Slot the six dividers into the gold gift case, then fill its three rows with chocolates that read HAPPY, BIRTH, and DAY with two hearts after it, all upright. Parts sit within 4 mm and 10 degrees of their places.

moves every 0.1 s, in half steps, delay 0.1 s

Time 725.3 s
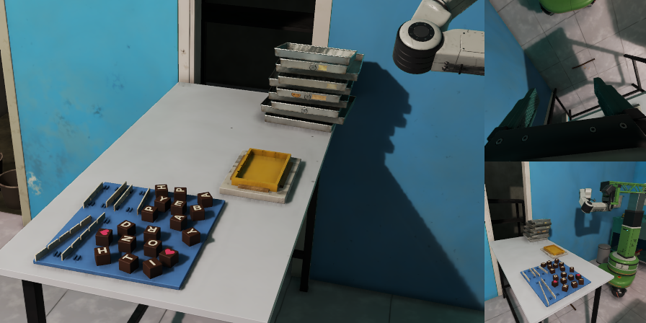C528 R663628630500600500446500416094e599606594

hold
B501500500
B503502502
R500500500 B507503503
B511505504
B514507506
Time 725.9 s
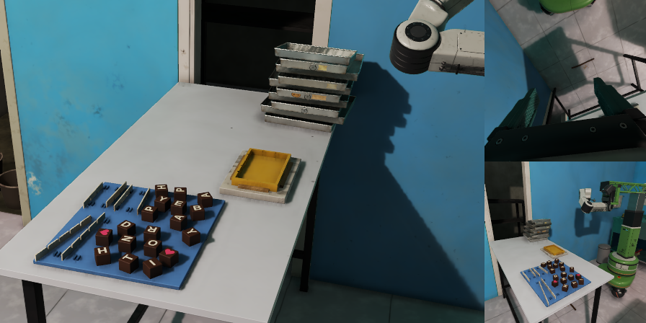C528 R660628630500600500447500415094e597606594

B517508508
B521509509
B524511510
B527513511
B529514513
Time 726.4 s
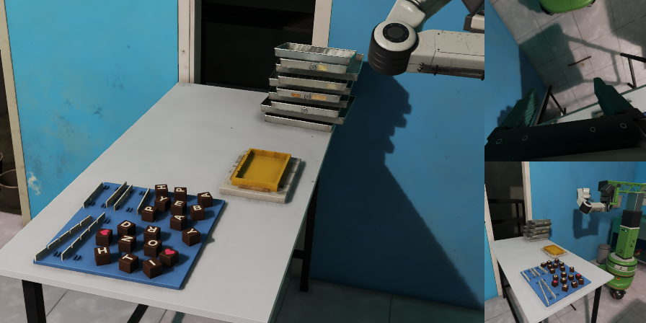C528 R645628628500600500450500414094e584606590

B531515514
B534516514
B536517515
B537517516
B538518517
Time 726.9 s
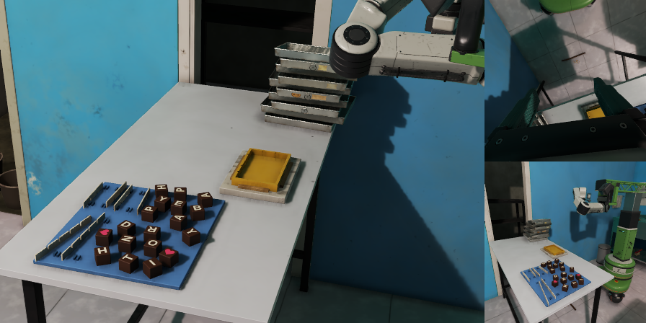C528 R620628624500600500455500411094e562606583

B540519518
B541519518
B541519518
B541520518
B542520518
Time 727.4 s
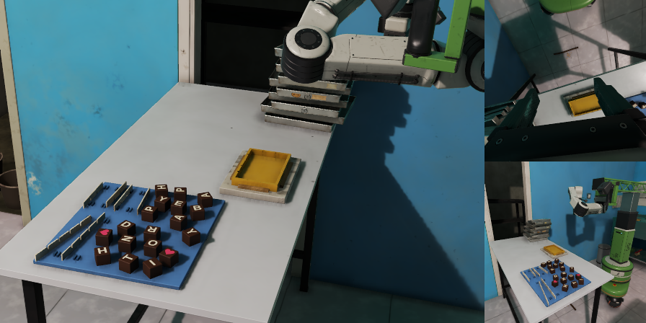C528 R590628617500600500461500408094e535606572

B541519517
B540519517
B539519517
B538518517
B536517516
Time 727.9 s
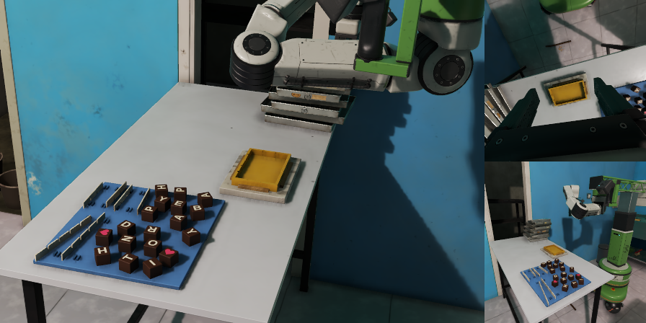C528 R561628608500600500467500406094e509606559

B534516515
B532515514
B530514513
B528513511
B525511510
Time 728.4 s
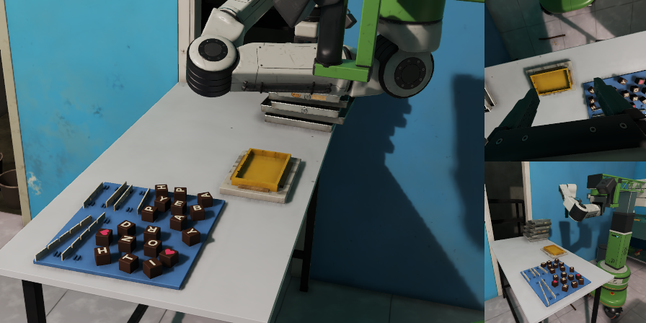C528 R537628599500600500472500404094e487606548

B521510509
B518509508
B515507507
B512505505
B508504503
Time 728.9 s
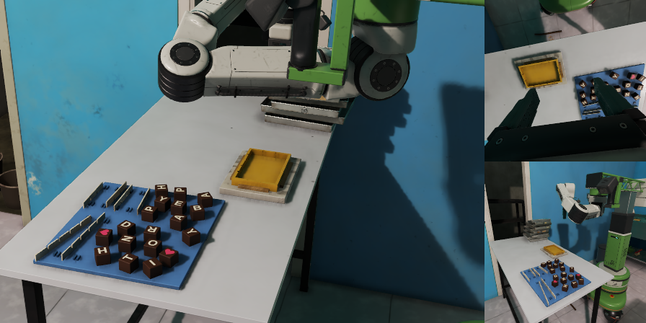C528 R524628594500600500475500403094e475606540

B505502502
hold
hold
hold
hold
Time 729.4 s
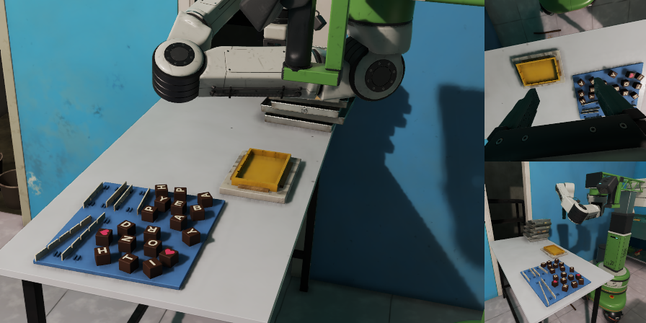C528 R522628593500600500475500403094e472606539

R490506495500504500460e504496476
R477514490500510500460e508494448
R451530478500522500460e520502411
R428546469500534500500
R409558459500542500460e545534377
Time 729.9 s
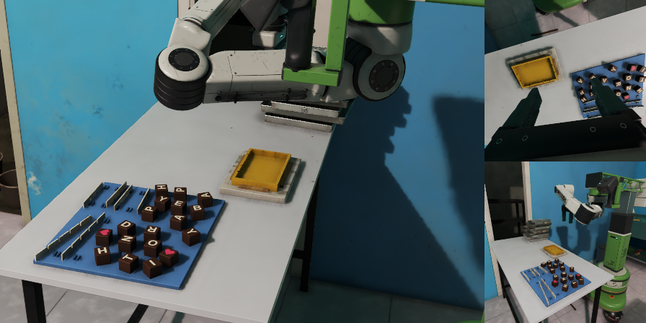C528 R515633590500600500464500407082e474605529

R399564457500546500460e555524380
R393564452500548502460e556528394
R393566454502548500460e554534416
R395566452500548500463e547520433
R395566454500550502500e540508447
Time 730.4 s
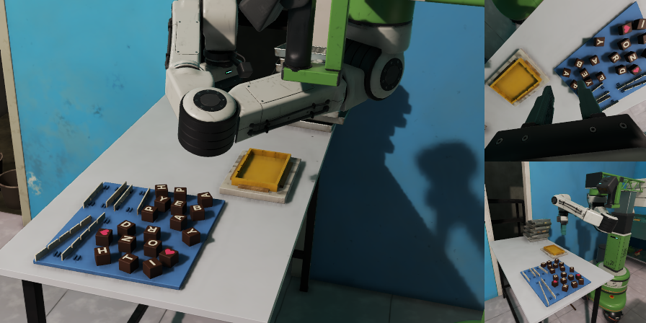C528 R488649578501600500430501429037e488615501

R393566454500550502500e531502462
R393564454500548502500e524500470
R393566454502548502500e517510481
R393566454502550502500
R393566456500550502500
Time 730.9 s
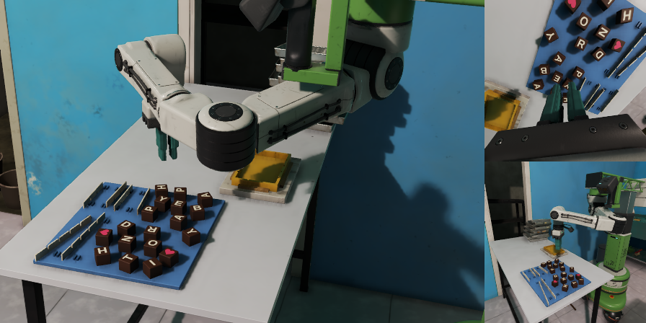C528 R461667566501600500406501466013e495617492

R395566456500548502500
R395566456500548502500
R393564456500548502500
R397564461500548502500
R406566463500544502500
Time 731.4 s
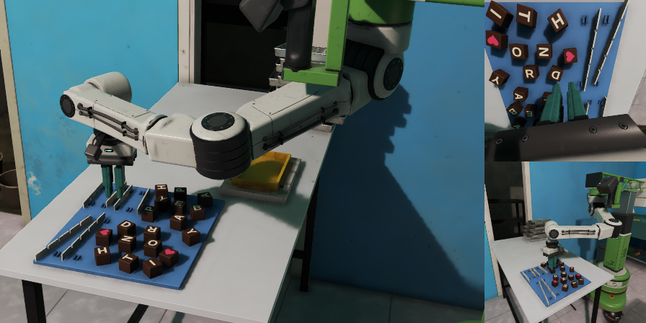C528 R434685553501600500400501509013e493623495

R428562473500534502500
R451554482500522502500
R474536494500512502500
R490520501
R498508502
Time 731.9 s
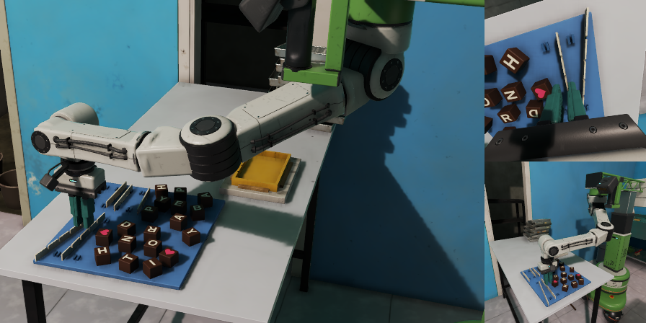C528 R420698547501600500405501531013e489629504

hold
hold
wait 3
R500498502
hold
R500498500
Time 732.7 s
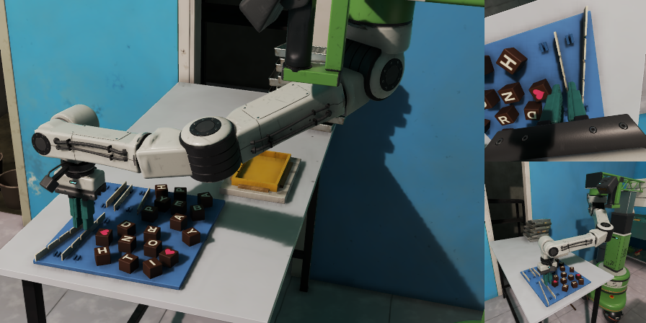C528 R420699548500600500405500531013e489629504

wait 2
R500514502
R500528502
R502532502
R502526502
hold
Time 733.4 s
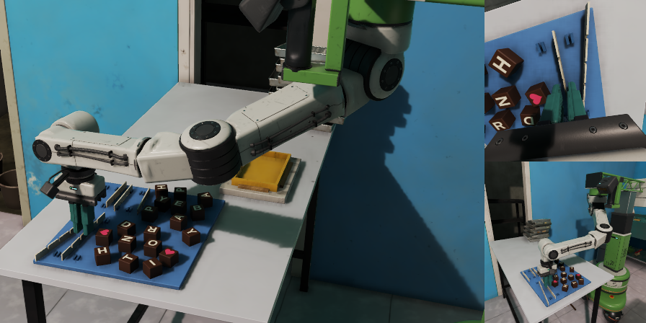C528 R420703548500600500405500531013e489632505

R500504500
hold
R500500500
hold
R500500500500500500487
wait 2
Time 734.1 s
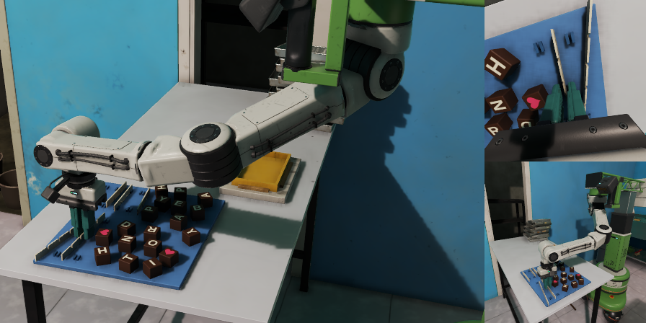C528 R420705548500600500405500531013e489633506

hold
hold
hold
R500490500
R500478500
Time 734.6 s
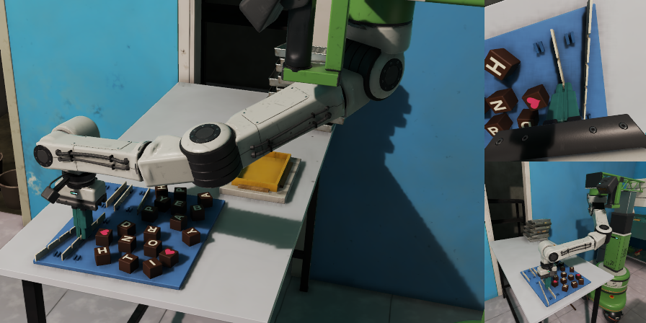C528 R420705548500600500405500531002e489633506

R502464502
R504454504
R519454513e503476484
R540468529e509484481
R565484549502498500500e514498479
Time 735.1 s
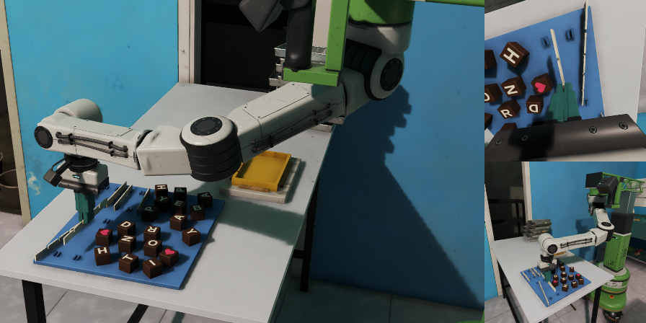C528 R422695550500600500405500531002e489628503

R585494566
R601498575
R606500582500498498500
R608500582e502516506
R606500582e495514516
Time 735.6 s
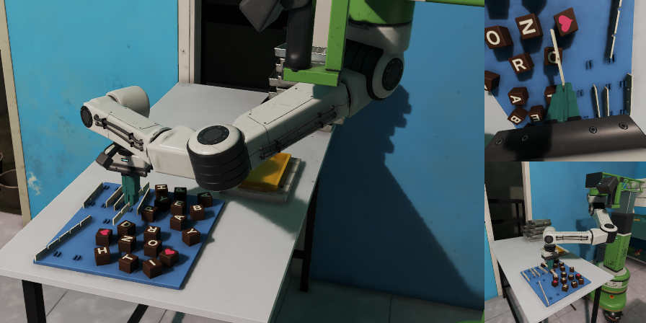C528 R446694568500600501404500530002e493631500

R606500582502498498500e490518523
R606500584
R606500582
R606500582500498498500
R606500582
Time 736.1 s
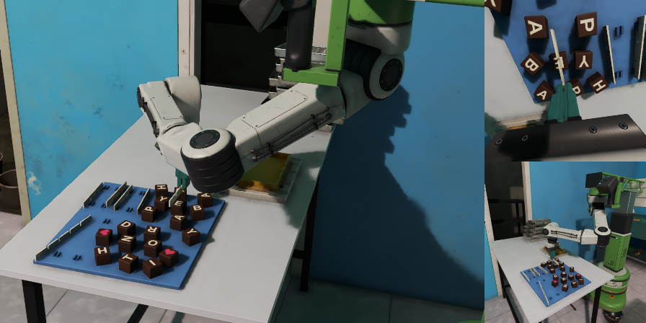C528 R474694590500600502404500528002e490636507

R606500582
R606500582502498500500e476524584
R607500580
R607498580
R606500582500498498500e486526617
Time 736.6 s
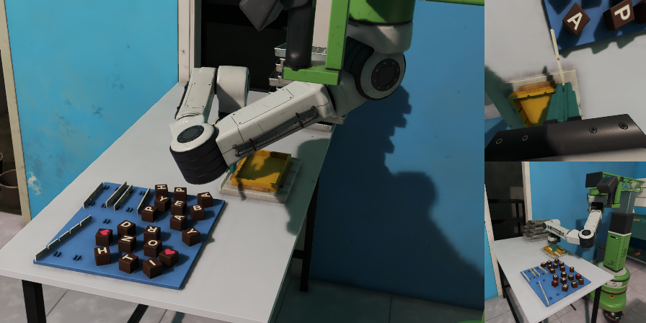C528 R502694611500600502404500527002e483643527

R599502575e482500617
R585506566e488496605
R563508549e499504576
R536510529e505510542
R515508511502498500500
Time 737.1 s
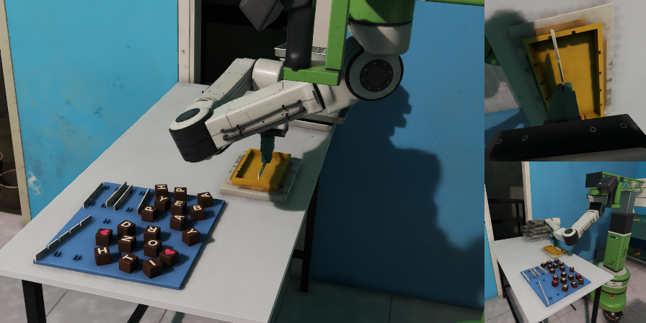C528 R523695628501600502403500526002e480646555

hold
hold
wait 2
R502502498
R502504498
R500506498
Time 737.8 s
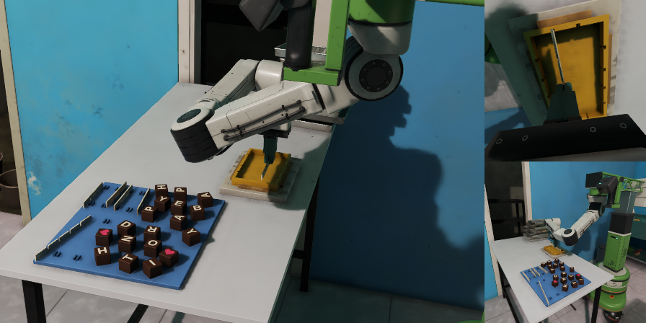C528 R524696629501600503403500525002e481647557

R500506498
R500506498
R500506498
R500508500
R500510500498500500500
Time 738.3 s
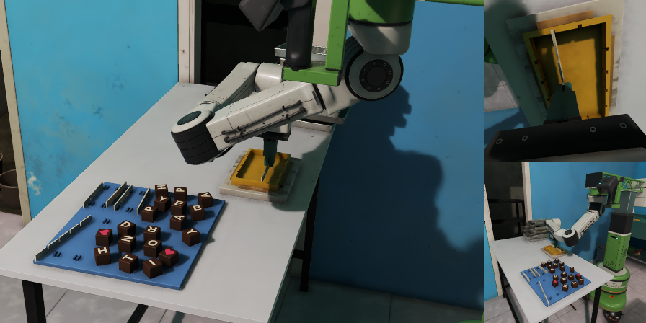C528 R524698628501600503403500525002e481648556

R500510500
R500512500496500502500
R500512500
R500510500
R500506500
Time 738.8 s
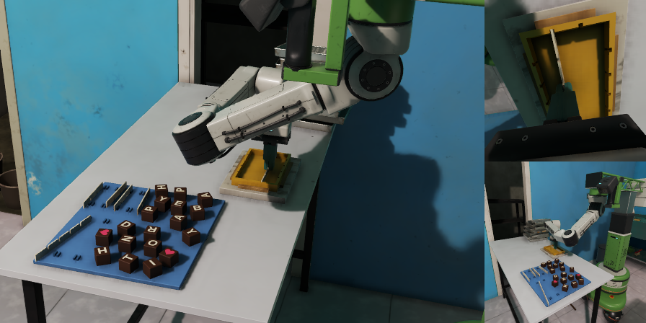C528 R524701629500600501403500525002e482649557

hold
hold
R500500500500500500512
hold
hold
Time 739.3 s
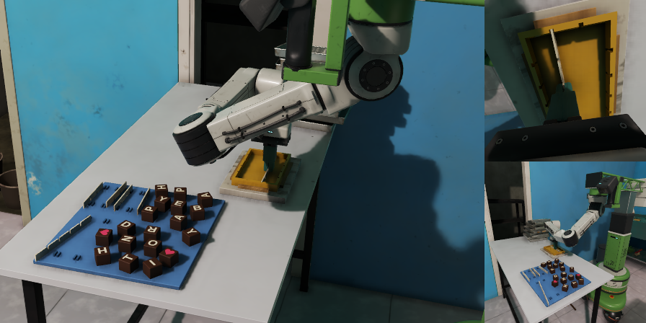C528 R524702628500600500403500525002e482649557

hold
hold
hold
R502492500
R502480500
R492470495
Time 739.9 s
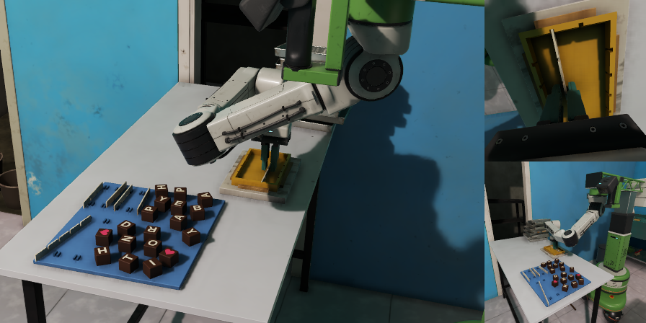C528 R524701628500600500403500525014e482649557

R479466486500502500500
R456472469
R429484451500504500500
R409496433500504500500
R397500424500506500500e500462382
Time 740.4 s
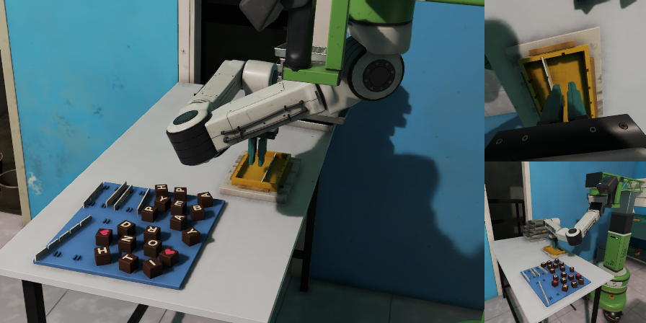C528 R513695621500600500404500527014e480644548

R393500422500506500500
R389498422500506500500
R389500422500504500500
R391500422500504500500
R391500422500506500500
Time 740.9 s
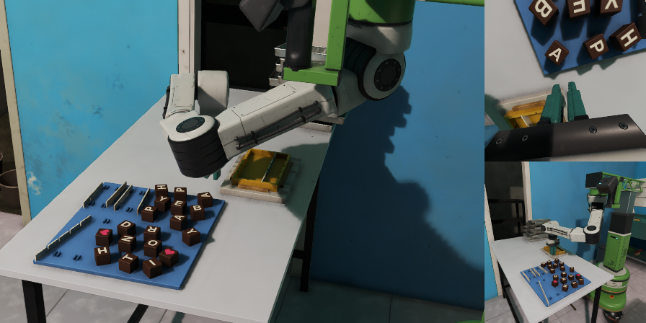C528 R485695600500600501405500532014e483635519

R391498422500506500500
R389498422498506502500e517474453
R389500422500506502500e513472465
R389500422500506502500
R391500422500504500500
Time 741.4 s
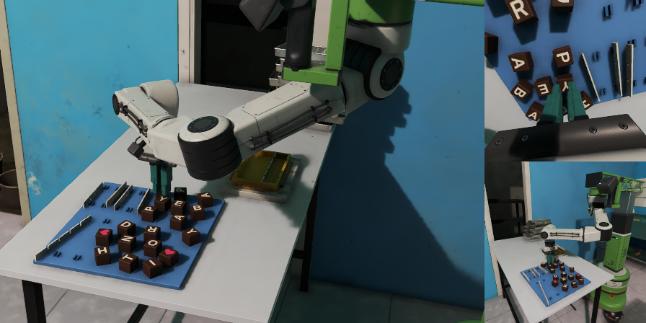C528 R456695579500600500407500537014e489629505

R391498422500504500500
R391498422500506502500
R391500422500506502500
R391502424500506502500e482486521
R399506431500506502500
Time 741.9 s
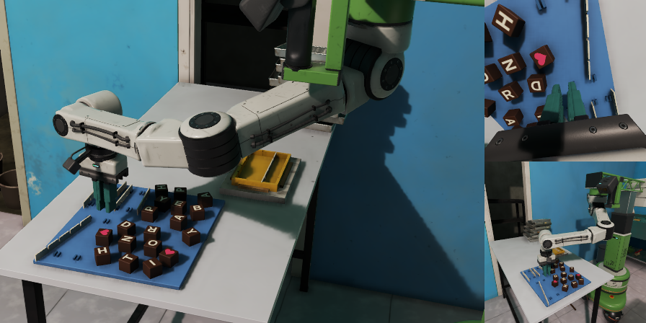C528 R427695558501600501409501541014e489626503

R410512437
R435518455500504502500
R462516475
R485510491
hold
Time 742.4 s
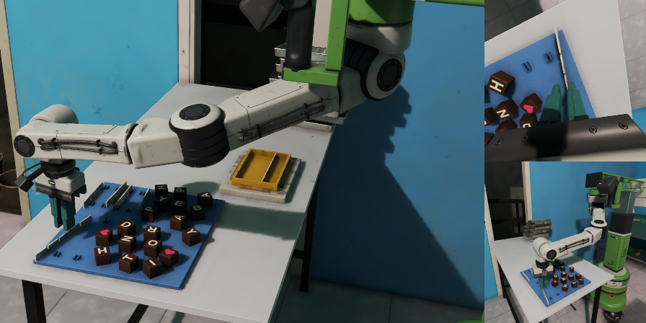C528 R410699546500600501410500544014e484626511

R500500502
R500500502498500500500
hold
hold
R500514502
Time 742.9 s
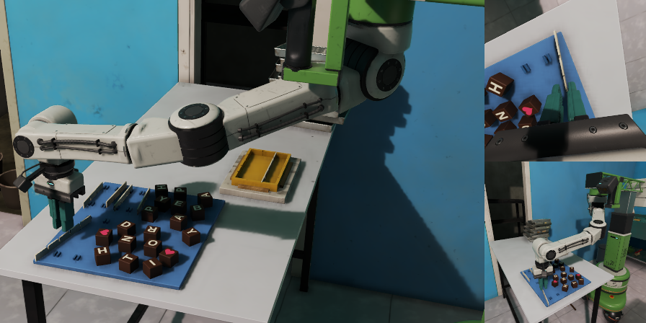C528 R409699545500600500410500544014e483626512

R500528502
R500532502
R500524500
hold
R500504500
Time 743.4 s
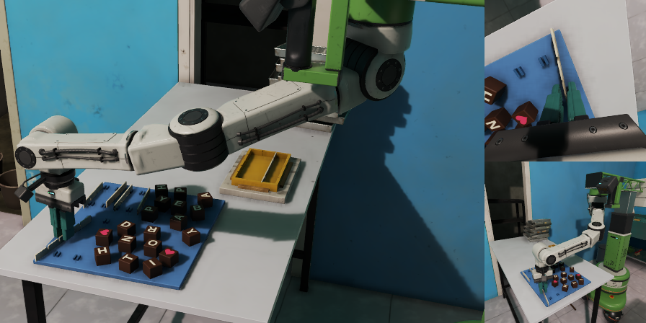C528 R409705546500600500410500544014e483629514

hold
hold
R500498500502500500487
hold
hold
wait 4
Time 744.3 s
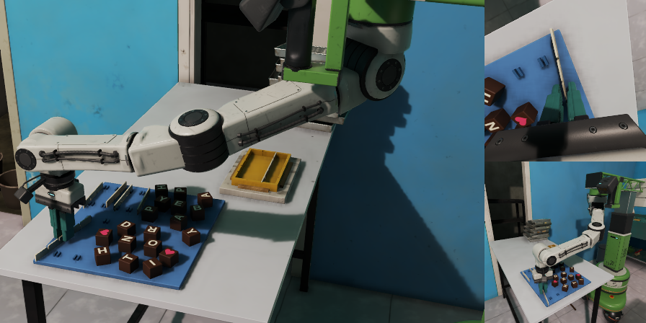C528 R409705546500600501410500544014e484629514

hold
hold
hold
R500492500
R500478500
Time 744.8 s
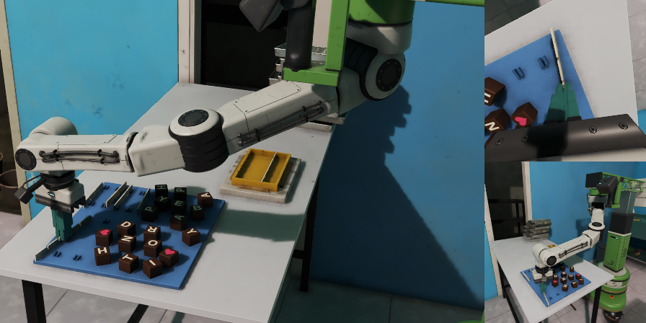C528 R409705546500600501410500544002e484629514

R502464500
R506452502e501470484
R521454516
R544468535500498500500
R568486555500496500500
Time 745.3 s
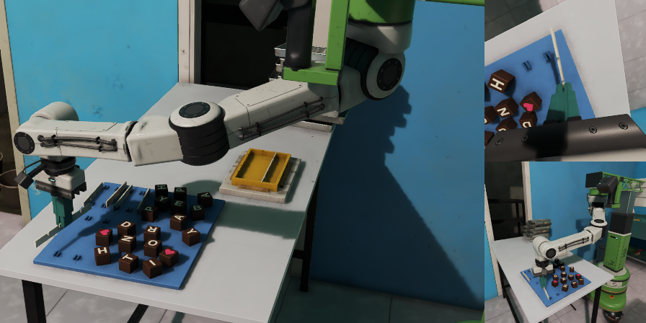C528 R411696547500600501410500544002e484624510

R589494571500494500500e518504469
R603498580500494498500e516506477
R608500584500494498500e511508487
R608500586502494498500e504512498
R608502586502494498500e500514506
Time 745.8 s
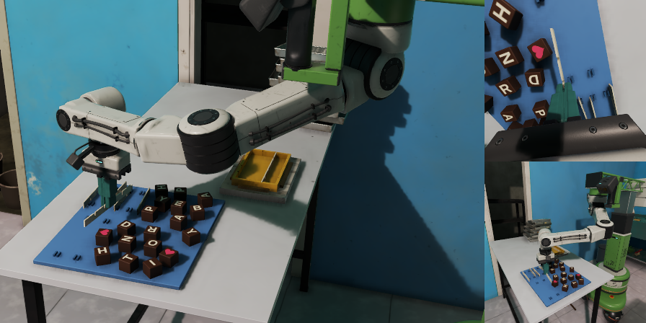C528 R434694565500600500408499540002e488625504

R608502586e495518516
R608500588500496498500e488516527
R608500588500494498500e483518537
R608500586502494498500e481518545
R610500586502494498500
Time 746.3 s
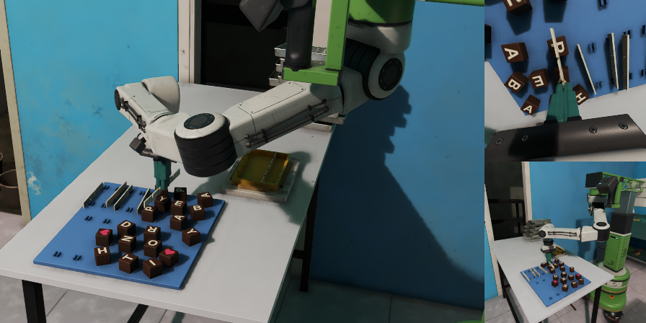C528 R462694588500600501406499535002e486629509

R608498584500494498500
R606498586500494498500
R606500586502494498500
R608500586502494500500
R608500584500494500500e484522609
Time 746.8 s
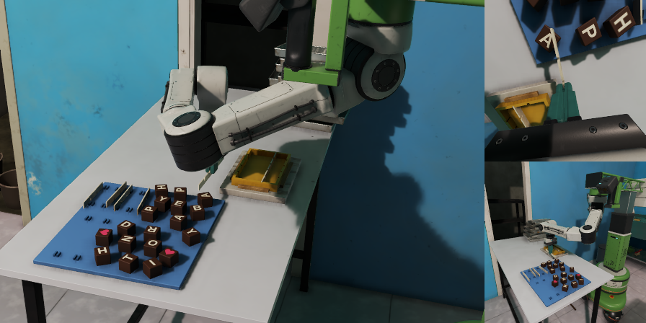C528 R490694611501600502405500530002e480636527

R601500579500494500500
R587504568
R564508553502496498500
R538510531
R517508513
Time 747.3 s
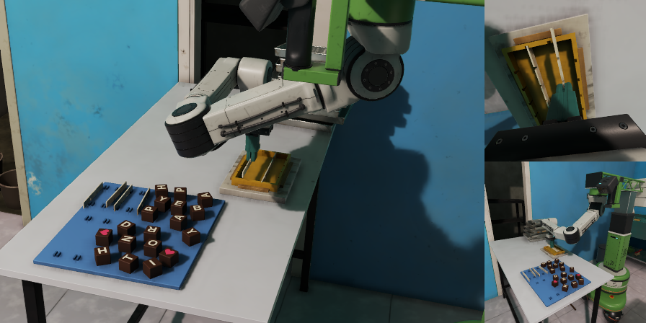C528 R514695630501600503403500526002e479642553

hold
hold
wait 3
R500502500
R500504500
R500506500
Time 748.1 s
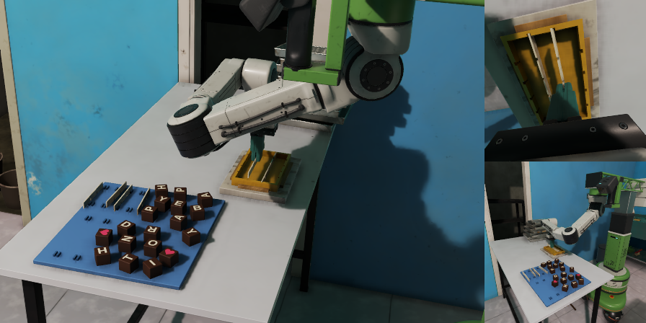C528 R516696631501600503403500525002e479643555

R500506498
R500506498
R500506498
R500506498
R500508500498500502500
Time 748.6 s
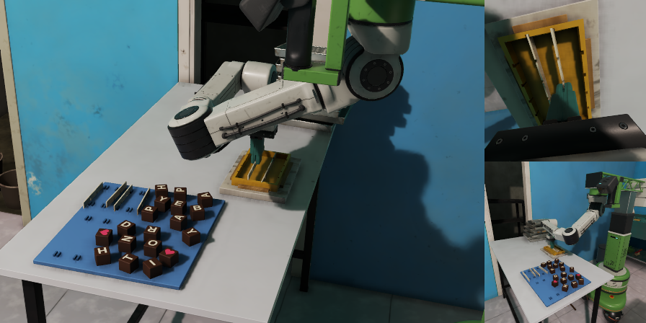C528 R516698631501600503403500525002e480644555

R500510500
R500512500496500502500
R500512500
R500512502
R500508500498500500500
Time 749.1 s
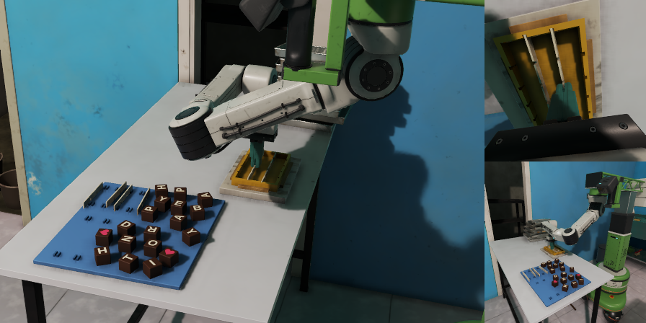C528 R516701631500600501403500525002e480645556

hold
hold
R502502500500500500512
hold
hold
hold
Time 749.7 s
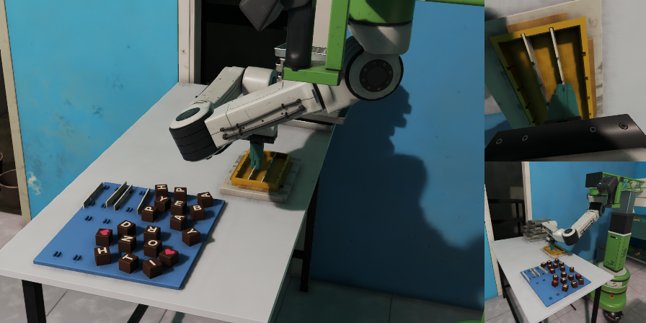C528 R516702631500600501403500525002e480646556

R500500500
hold
R500496500
R500488500
R498476498
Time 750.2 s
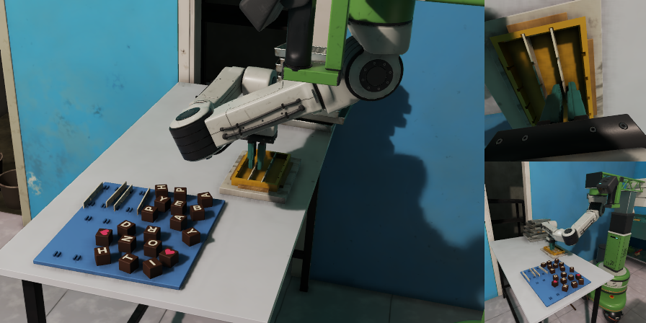C528 R516702631500600500403500525014e480645556

R489468491
R473466482500498500500e488472477
R444476466500496500500
R419490450500496500500
R400498439500496500500
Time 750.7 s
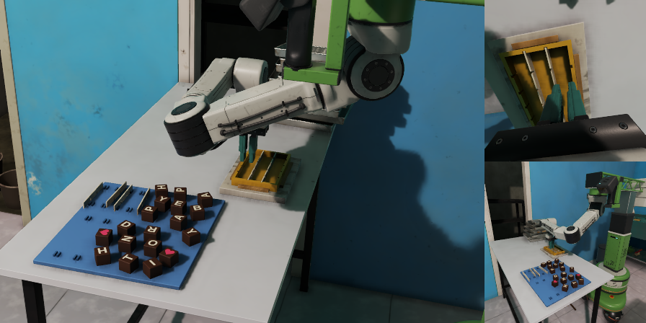C528 R507695626500600500403500524014e478640551

R392500434500496500500
R389500430500494500500
R389500430500494500500
R389498430500494500500e511472433
R389498432500494502500
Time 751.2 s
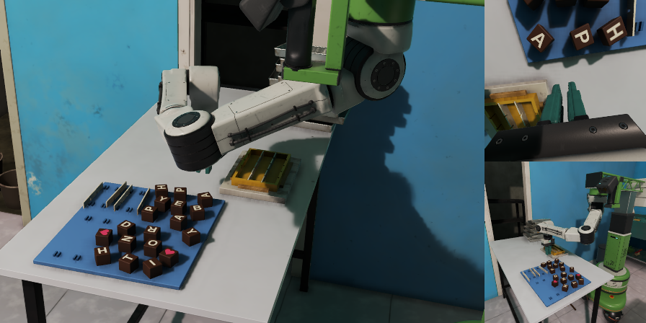C528 R479695608501600501402500519014e481636527

R389500430500494502500
R393504432500494500500
R404510441
R421516452500496502500
R450516468
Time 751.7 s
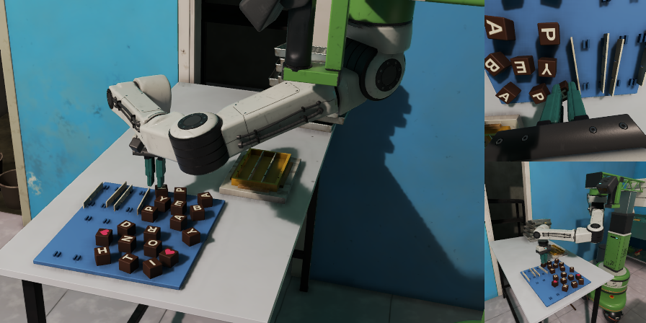C528 R452696591501600501401501515014e484632515

R475512484
R490506495
hold
hold
hold
R502514500
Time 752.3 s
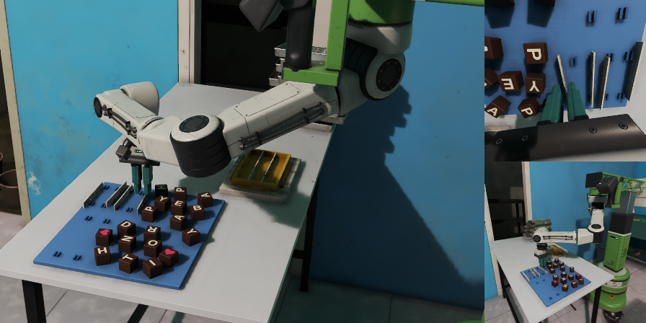C528 R447699588500600501401500514014e484632514

R502528500
R502532500e499510508
R502524500498500500500
R502514500
hold
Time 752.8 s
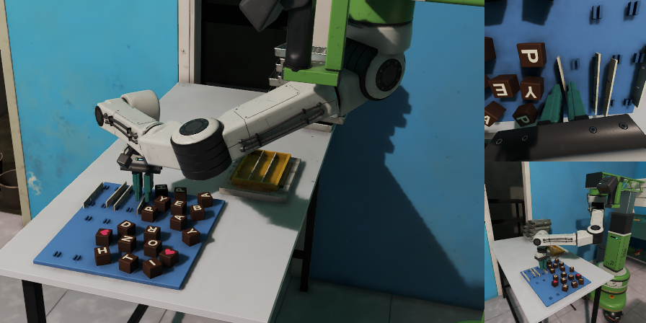C528 R447704588500600500401500514014e485634515

hold
hold
R500498500500500500487
hold
hold
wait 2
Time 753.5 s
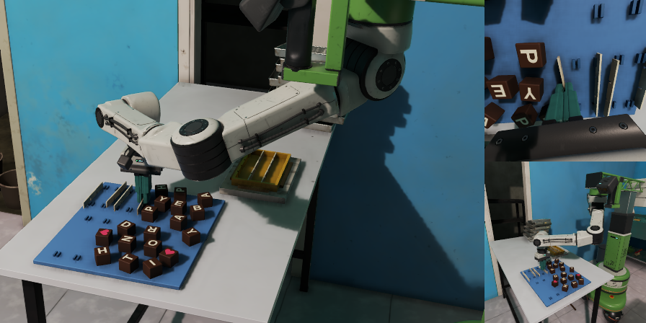C528 R447705588500600500401500514003e485635515

hold
R500492500
R500478500
R502462502
R506452502500504500500
